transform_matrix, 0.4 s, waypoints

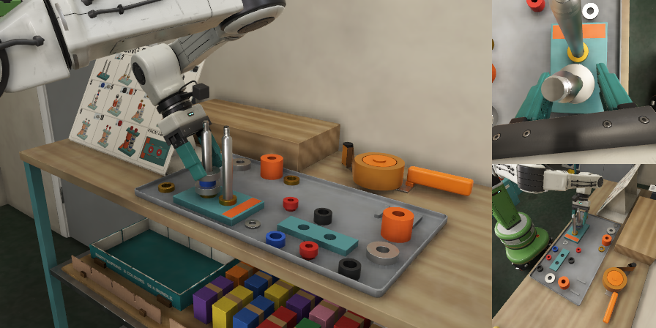R 752 132 81, 18 -51 -84, -94 -34 0, 59. Camera 248 -585 432, 60 71 -37, 76 -64 0
matrix: 0.289 -0.939 0.185 0.752 -0.787 -0.343 -0.512 0.132 0.545 0.003 -0.839 0.081; gripper: 0.059

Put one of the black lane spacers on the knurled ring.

matrix: 0.262 -0.950 0.167 0.764 -0.796 -0.311 -0.519 0.110 0.545 0.003 -0.838 0.187
